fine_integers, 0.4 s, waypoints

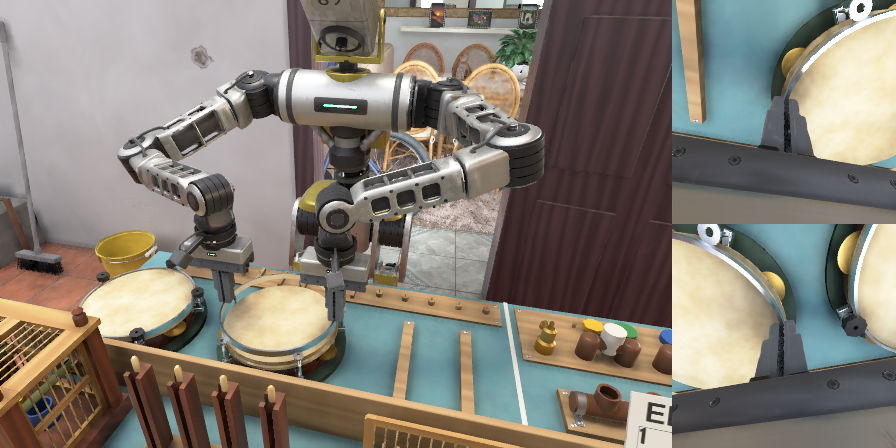R 439 -140 896, 0 0 -100, 0 -100 0, 3. L 438 73 897, 0 0 -100, 1 -100 0, 3. Base. Camera 998 214 1398, -85 -21 -48, -25 97 0
43864,-14030,89624,-31386,-48,40,310,43817,7340,89700,-31406,-129,7,306,0,0,0

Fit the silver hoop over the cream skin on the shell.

43943,-14045,88327,-31429,-85,7,0,43794,7423,88385,-31376,-63,-42,0,4,2,6
